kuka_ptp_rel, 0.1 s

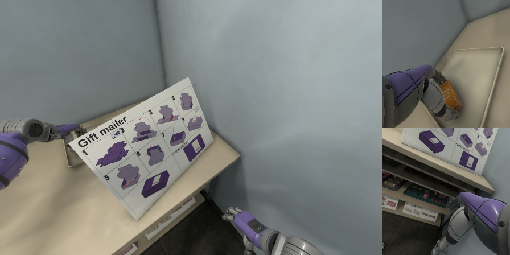R joints 5 54 -40 126 12 -39 34, 256 -133 750, -7 12 -99, 87 50 0, 96, tips 15 -12 123, 21 105 124, 4 106 126, -13 107 122. L joints 33 56 -5 78 54 -53 2, 504 510 853, 0 0 -100, -99 -15 0, 71, tips 16 -5 125, 21 -90 125, 4 -90 125, -13 -90 122. Torso joints 468. Base. Camera 149 7 1357, 70 6 -72, 9 -100 0

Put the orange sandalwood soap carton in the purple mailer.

L: PTP_REL {A1 -1.27, A2 1.96, A3 1.41, A4 2.93, A5 1.92, A6 -1.62, A7 0.08}
L: GRIP(55.6)
